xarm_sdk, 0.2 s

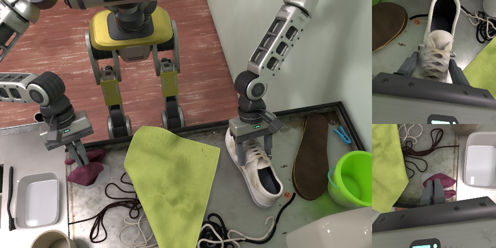R 470 -179 968, 52 13 -84, 24 -97 0, 5. L 535 270 944, 57 7 -82, 11 -99 0, 69. Camera 795 -4 1741, -44 12 -89, 20 98 4
right.set_servo_cartesian([470.1, -178.5, 967.8, 179.8, -32.5, 14.3])
right.set_gripper_position(41)
left.set_servo_cartesian([535.1, 269.5, 944.3, -179.8, -35.1, 6.3])
left.set_gripper_position(531)

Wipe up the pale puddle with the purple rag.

right.set_servo_cartesian([484.9, -176.6, 940.8, 179.8, -32.6, 14.2])
right.set_gripper_position(54)
left.set_servo_cartesian([535.3, 269.7, 944.3, -179.9, -35.1, 6.4])
left.set_gripper_position(459)
